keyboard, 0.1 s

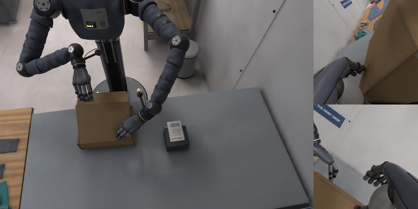R -295 934 576, 19 86 -48, 19 -51 -84, 57, tips 15 11 124, 21 83 125, 4 83 125, -13 83 121, -27 86 109. L -126 1085 462, -22 98 -3, 85 20 49, 93, tips 15 7 125, 21 -100 126, 4 -101 125, -13 -102 122, -28 -101 104. Base. Camera 1196, 2 87 49, 100 -3 0

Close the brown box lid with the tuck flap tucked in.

R> d16 f1 w1 i1 j1 x1 L> x3 index 0 -2 -1
